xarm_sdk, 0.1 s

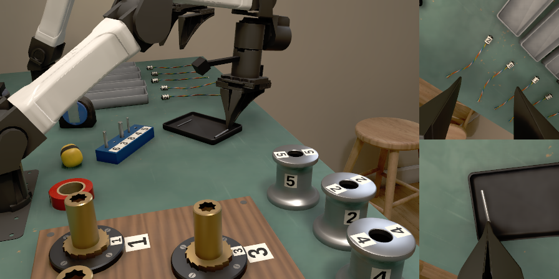R 450 -147 21, -14 -10 -99, -65 76 2, 0. L 389 133 134, 2 0 -100, -50 87 -1, 75. Camera 227 -897 329, 22 89 -40, 97 -25 -3
right.set_servo_cartesian([449.7, -147.5, 20.8, 178.9, -9.8, -139.5])
right.set_gripper_position(0)
left.set_servo_cartesian([388.7, 133.2, 134.0, -179.3, 1.0, -150.2])
left.set_gripper_position(850)

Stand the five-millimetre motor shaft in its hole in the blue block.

right.set_servo_cartesian([449.9, -147.4, 21.4, 179.0, -9.8, -139.4])
right.set_gripper_position(147)
left.set_servo_cartesian([388.4, 133.3, 134.1, -179.4, 1.0, -150.2])
